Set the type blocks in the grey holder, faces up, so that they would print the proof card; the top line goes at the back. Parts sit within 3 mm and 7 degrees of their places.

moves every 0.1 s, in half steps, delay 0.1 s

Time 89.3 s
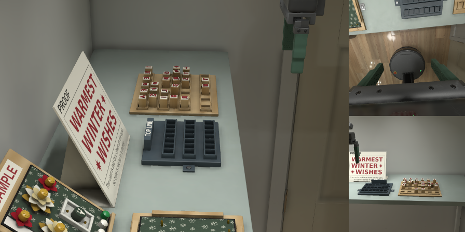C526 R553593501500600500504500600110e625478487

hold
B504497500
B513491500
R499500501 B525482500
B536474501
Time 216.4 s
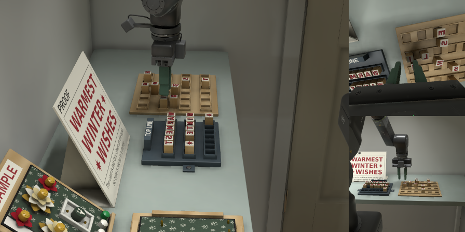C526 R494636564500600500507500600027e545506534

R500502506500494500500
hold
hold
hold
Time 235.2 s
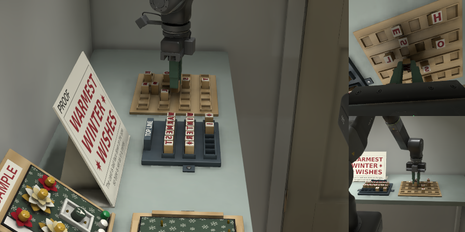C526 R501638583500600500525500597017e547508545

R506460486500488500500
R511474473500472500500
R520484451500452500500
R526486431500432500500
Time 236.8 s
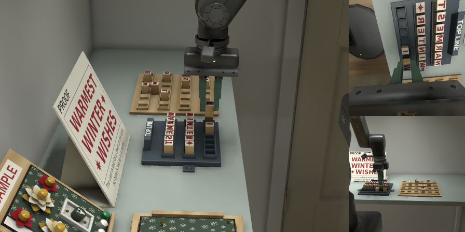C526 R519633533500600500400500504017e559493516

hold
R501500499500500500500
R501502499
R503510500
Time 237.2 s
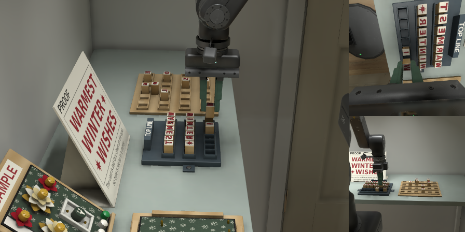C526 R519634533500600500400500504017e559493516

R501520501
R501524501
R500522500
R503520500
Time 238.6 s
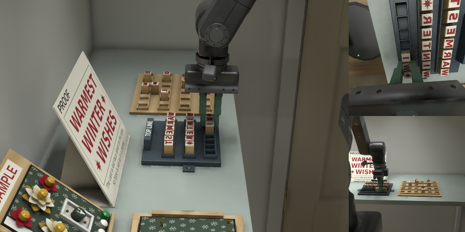C526 R519642533500600500400500504017e551498516

hold
hold
hold
hold
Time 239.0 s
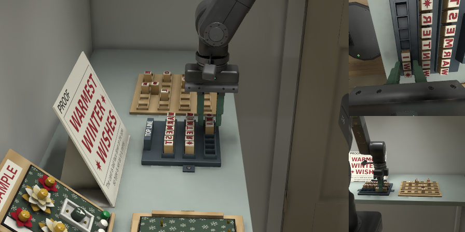C526 R519642533500600500400500504027e551498516

hold
R503478500
R503460503
R500460517
R495474538
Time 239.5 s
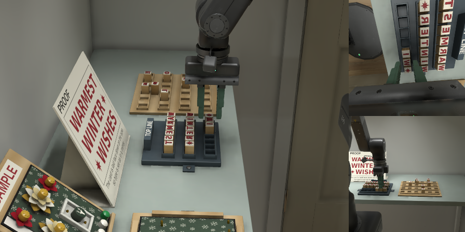C526 R519636534499600500400499504027e556494517

R487482570
R482486597
R478490617
R478494625
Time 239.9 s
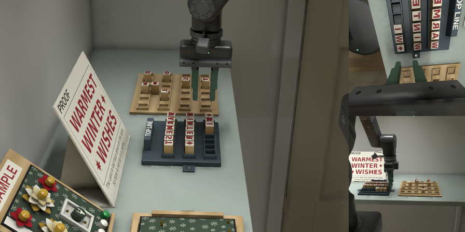C526 R515633553500600500400500504027e556495528

R478498628
R477502627
R478508620
R482512608
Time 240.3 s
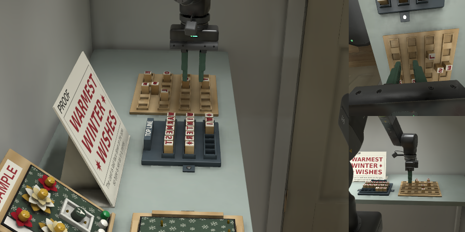C526 R510634580500600499400500504027e553502544

R486516582
R490516553
R495510524
hold
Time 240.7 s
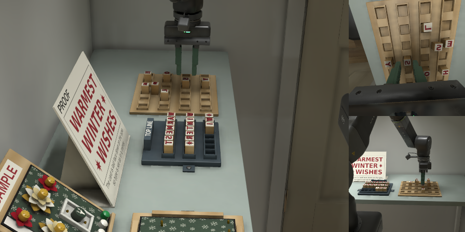C526 R507637593500600499400500504027e551507552

R501498499
hold
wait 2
R502498496
R500498494
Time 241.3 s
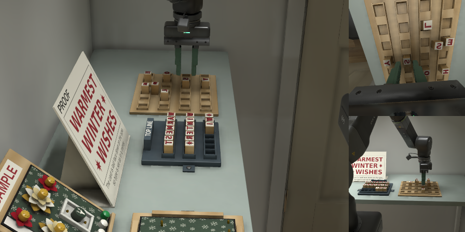C526 R507637593500600500400500504027e551507552

hold
hold
hold
R501514499
R501528499
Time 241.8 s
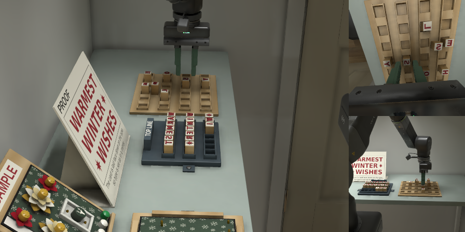C526 R507638593500600500400500504027e550508552

R501528499
R501516499500500500483
R503508497
hold
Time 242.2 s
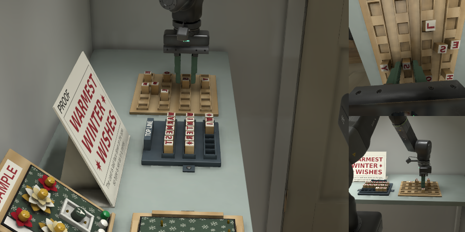C526 R507643593500600500400500504027e548511553

R501500499
hold
hold
R501498499500500500493
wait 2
R503486497
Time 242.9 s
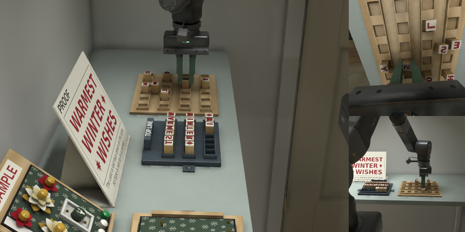C526 R507643593500600500400500504017e548511553

R503472497
R501456499
R502450496
R505458482
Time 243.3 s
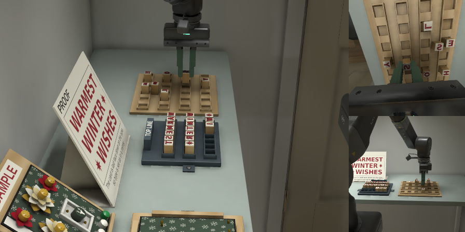C526 R507635593500600500400500504017e551506551

R507472461
R512484431
R515486406
R519488386
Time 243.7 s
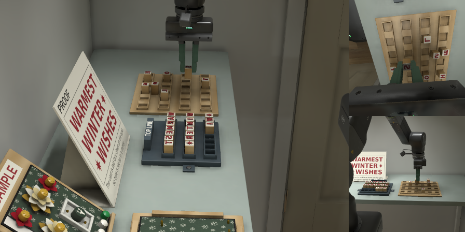C526 R509631580500600500400500504017e555500542

R522492378
R522496375
R522498375
R520500376
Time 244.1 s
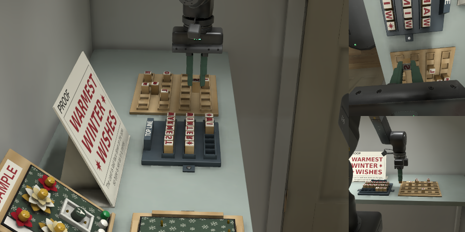C526 R513630554500600500400500504017e558494527

R522502378
R522504383
R518508394
R513512421
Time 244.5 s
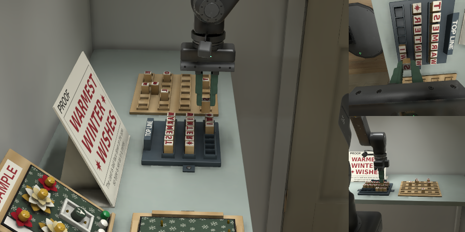C526 R517631529500600500400500504017e560492514

R508514448
R504508475
R503502492
hold
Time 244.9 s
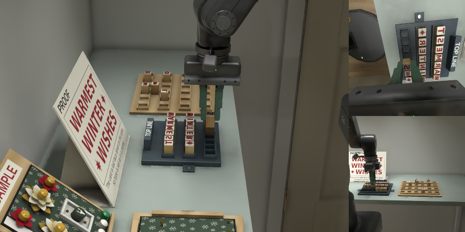C526 R518633522500600500400500504017e560492509

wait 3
R501500501
hold
hold
R501498501
hold
hold
R503510500
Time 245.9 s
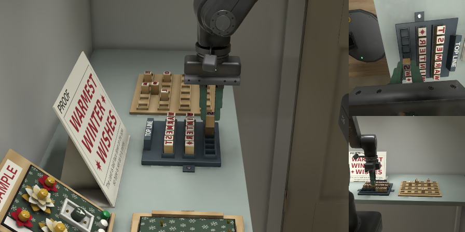C526 R518633522500600500400500504017e559493510

R504522499
R501526499
R501524499
R503520500
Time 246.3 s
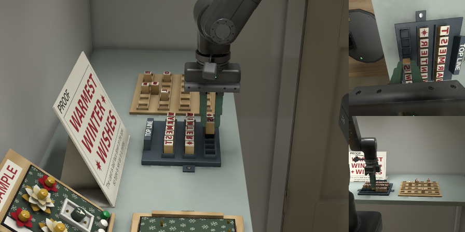C526 R518638522500600500400500504017e555496509

R503516500
R501514501
R503514500
hold
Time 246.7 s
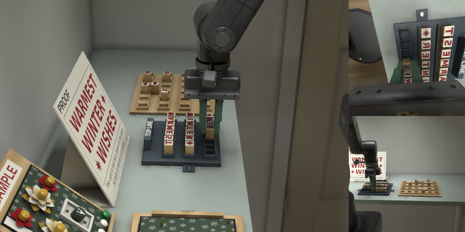C526 R518642522500600500400500504017e552498509

hold
R501498501500500500510
hold
hold
hold
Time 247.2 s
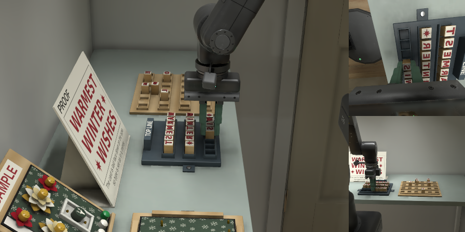C526 R518642522500600500400500504027e552498509

hold
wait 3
R503478500
R501462501
R495462515
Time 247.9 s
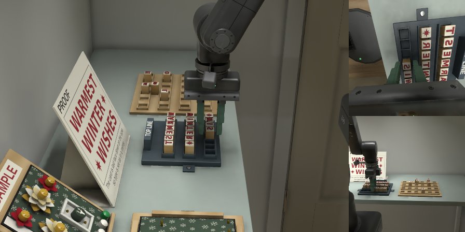C526 R518639522500600500400500504027e556495509

R485476536
R473484567
R461486592
R455490609
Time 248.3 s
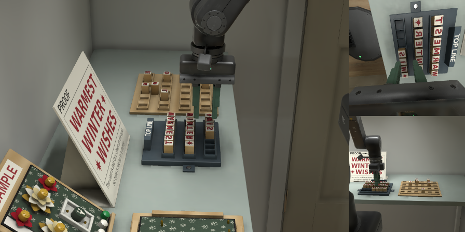C526 R514634532500600500400500504027e556495517

R450492616
R449494620
R449498620
R450500619
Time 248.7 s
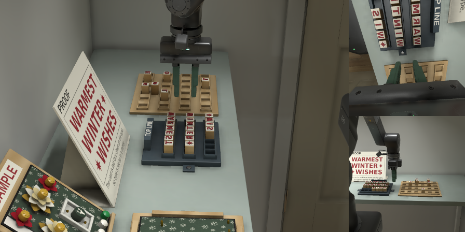C526 R503633557500600499400500504027e550501532

R450500619
R450502619
R450504619
R452508612
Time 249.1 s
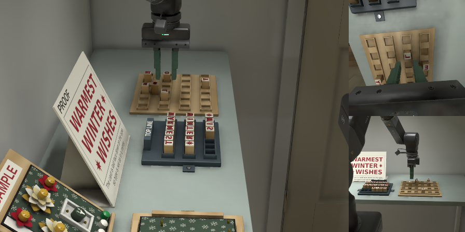C526 R492633583500600499400500504027e544511546

R458510601
R468514574
R479514548
R490508521
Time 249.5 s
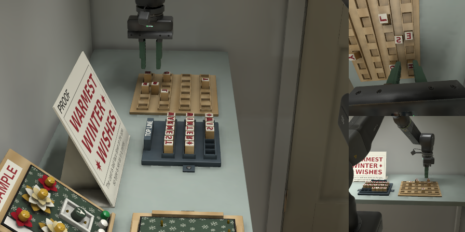C526 R484636602500600499400500504027e540521556

hold
R501498499
hold
hold
hold
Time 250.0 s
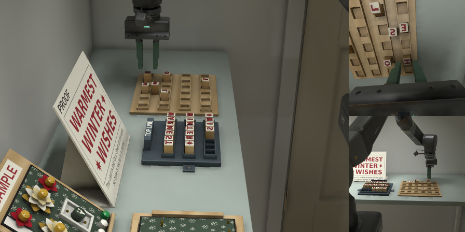C526 R483637604500600500400500504027e539522556

R502498496
R502496496
hold
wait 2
R501514499
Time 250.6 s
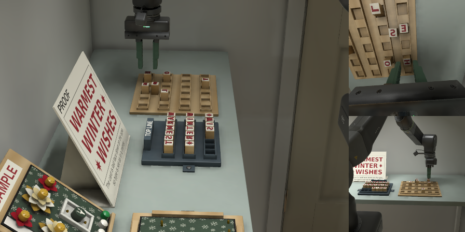C526 R483637604500600500400500504027e539522556

R502528496
R502528496
R501518499500500500483
R503510500
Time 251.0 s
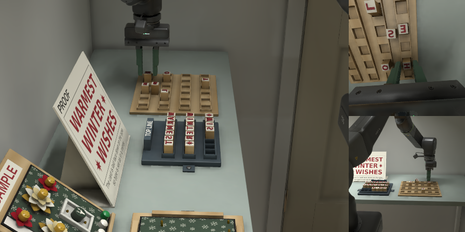C526 R483642604500600500400500504027e538525557

hold
hold
hold
hold
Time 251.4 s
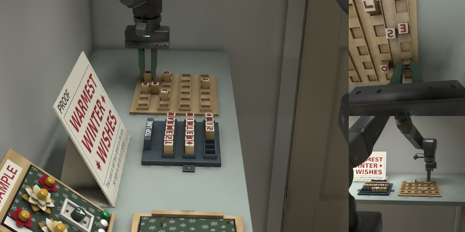C526 R483643604500600500400500504017e538525557

hold
R500498497501500501493
hold
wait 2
R504486499
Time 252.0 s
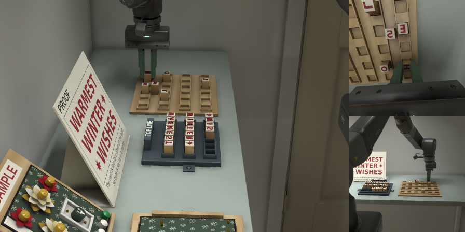C526 R483643604499600500400499504017e538525557

R503470497
R501456499
R502450496
R509460483
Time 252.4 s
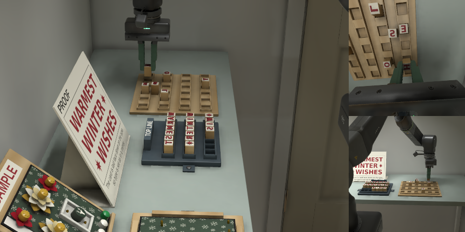C526 R483635604499600500400499504017e540521556

R517476465
R524484438
R535486415
R542488396
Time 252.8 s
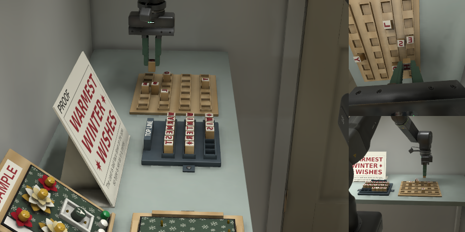C526 R488631592499600500400499504017e544512548

R545492391499500499500
R545494388
R547496387
R548496388
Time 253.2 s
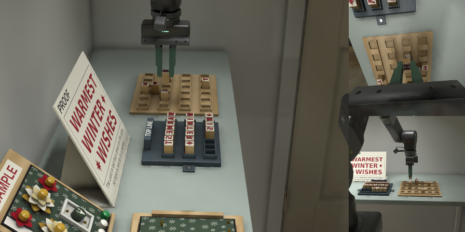C526 R497630568500600500400500504017e550502536

R547496389
R545498388
R547500387
R547502389
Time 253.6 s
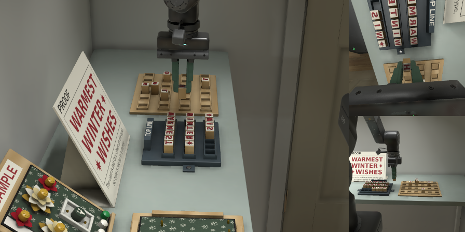C526 R507630544500600500400500504017e555496522

R545504391
R544506395
R541506406
R530510430
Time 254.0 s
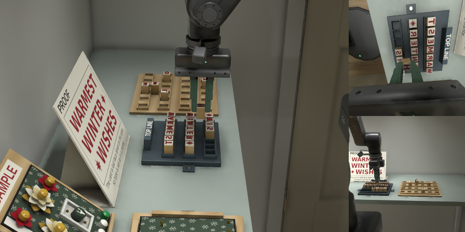C526 R516631523500600500400500504017e560492510

R520512454
R509508478
R504502493
hold
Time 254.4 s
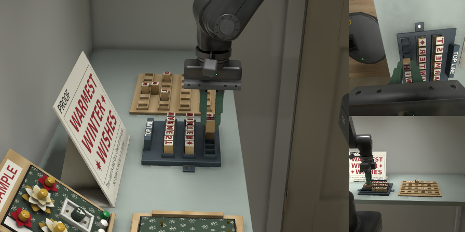C526 R518633516500600500400500504017e560492506

hold
hold
hold
R503500503
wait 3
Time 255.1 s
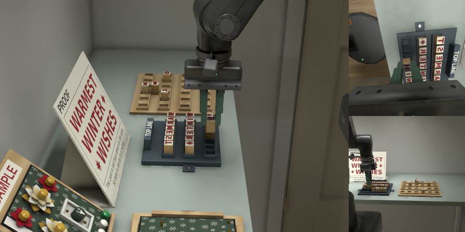C526 R518633517500600500400500504017e560493506

R501510501
R501520501
R501526501
R503522500
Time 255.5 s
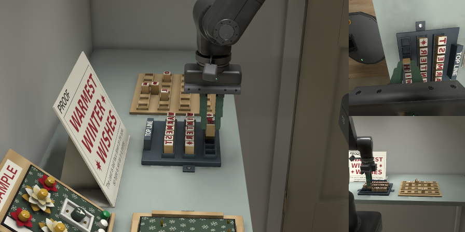C526 R518637517500600500400500504017e557495506

R503520500
R503516500
R503514500
R501514501
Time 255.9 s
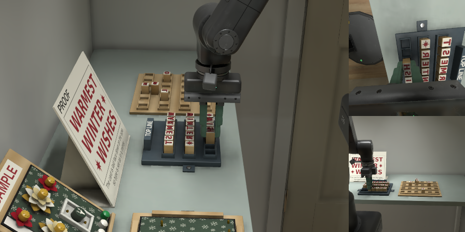C526 R518641517500600500400500504017e553497506

hold
hold
hold
R503498500501500501510
hold
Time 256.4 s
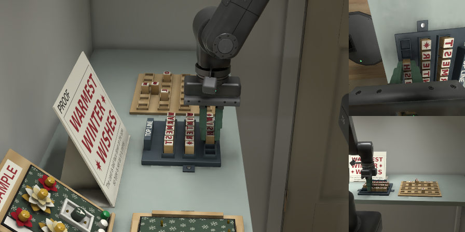C526 R518642517500600499400500504017e552498505

R501496501
hold
hold
hold
